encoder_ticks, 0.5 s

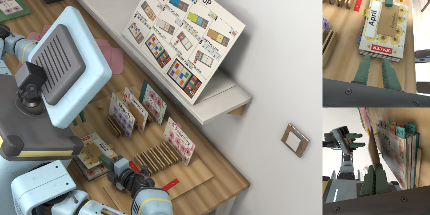R joints 120 61 -120 128 -2 29 -25, 335 -74 76, -18 96 -20, 0 -20 -98, 3. L joints 101 69 -76 142 98 -48 155, 342 119 90, 1 -73 -68, -100 -1 0, 24. Torso joints 339. Base. Camera -156 -919 1380, 45 53 -72, 82 -56 10
3413,2738,686,3505,2021,2384,1759,3,3192,2834,1185,3660,3168,1500,3817,24,339,0,0,2048

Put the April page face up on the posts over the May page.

3412,2735,681,3507,2014,2374,1760,38,3191,2834,1186,3660,3168,1500,3816,24,339,0,0,2048
